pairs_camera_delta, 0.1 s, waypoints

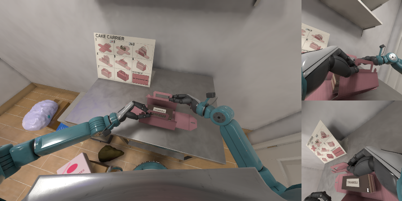R 106 -4 518, -97 -1 23, 22 -42 88, 0, tips 17 47 122, 22 58 127, 6 60 129. L -13 59 470, 95 25 19, -22 96 -18, 0, tips 20 -37 124, 21 -50 126, 4 -43 122. Base. Head -2 54. Camera 543, 0 -58 -81

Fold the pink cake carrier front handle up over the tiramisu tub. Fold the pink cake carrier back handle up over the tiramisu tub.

R: position x=+0 y=+2 z=+4 rotation rx=-17.5 ry=-3.8 rz=+2.4 thumb thumb_x=+2 thumb_y=+21 thumb_z=-12 index index_x=-1 index_y=-4 index_z=-2 middle middle_x=+0 middle_y=-11 middle_z=-4 | L: position x=+6 y=-11 z=+15 rotation rx=+20.3 ry=+4.1 rz=-3.5 thumb thumb_x=-2 thumb_y=-33 thumb_z=-17 index index_x=-3 index_y=+27 index_z=-15 middle middle_x=+0 middle_y=+2 middle_z=-1 | base forward=+0 left=+0 turn_left=+0.0 | head pan=-0.4 tilt=+0.0
